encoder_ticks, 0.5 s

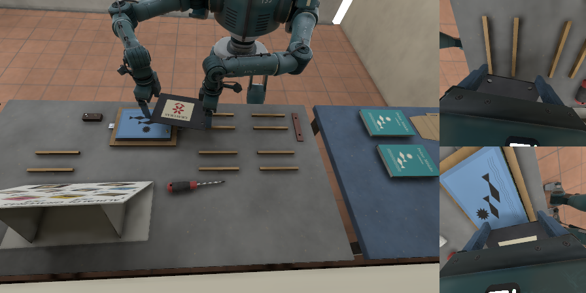R joints 81 53 -77 89 85 -96 -55, 506 -307 950, -1 1 -100, -100 -1 1, 100. L joints 87 -4 -83 61 84 -94 -25, 505 -77 951, 1 -1 -100, 100 1 1, 100. Torso joints 379. Base. Camera 1028 -8 1583, -52 -2 -85, -15 99 7
2974,2646,1174,3056,3017,950,1419,100,3034,2002,1100,2743,3000,980,1766,100,379,0,0,2048

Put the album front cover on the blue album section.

2974,2643,1177,3058,3022,954,1423,100,3034,1998,1103,2740,3002,984,1765,100,379,2,-86,2089
